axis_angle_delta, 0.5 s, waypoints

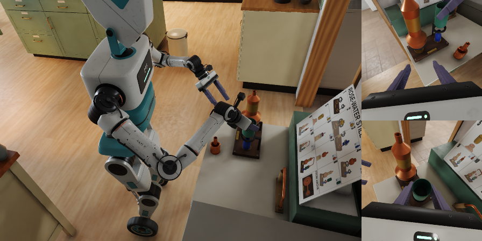R 596 -9 180, 48 47 -74, 70 -71 0, 57. L 463 192 135, 60 -35 -72, -50 -87 0, 76. Base. Camera 472 -871 1050, -16 70 -70, 99 15 -8

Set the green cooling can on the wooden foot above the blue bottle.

right position: 0.2 0.0 -1.5; rotation: -0.85 -0.53 0.01 0.5; gripper: 4.7
left position: 0.0 0.0 0.0
base: 0.0 0.0 0.0
